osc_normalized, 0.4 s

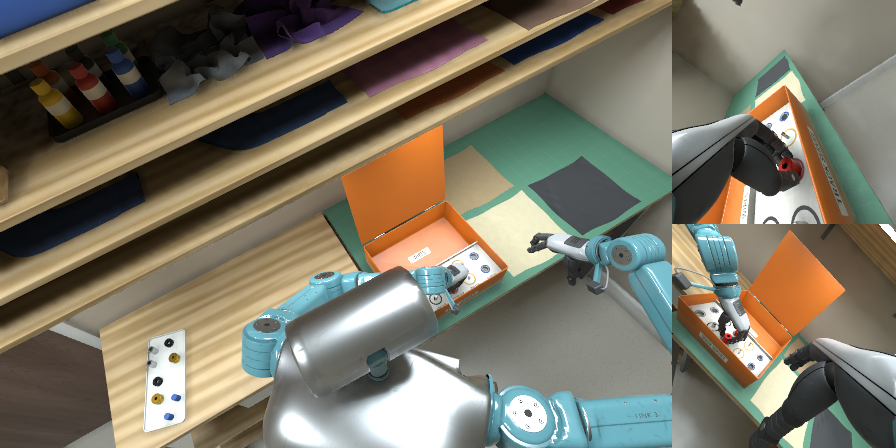R 471 -327 262, 0 0 -100, 63 78 0, 96, tips 15 -12 123, 21 106 124, 4 106 125. L 440 -113 77, 0 0 -100, -87 49 0, 16, tips 13 -31 124, 20 -62 125, 3 -62 125. Base. Camera -56 -77 1178, 48 29 -83, 29 -94 -16

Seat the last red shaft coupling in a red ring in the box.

[0.000, 0.000, 0.000, 0.000, 0.000, 0.000, -1.00, 0.000, 0.000, 0.000, 0.000, 0.000, 0.000, 0.000, 0.000, 0.000, -0.003, 0.003, -0.042, 0.000, 0.000, 0.000, 0.98, 0.000, 0.000, 0.000, 0.000, 0.000, 0.000, 0.000, 0.000, 0.000, 0.000, 0.000, 0.000]
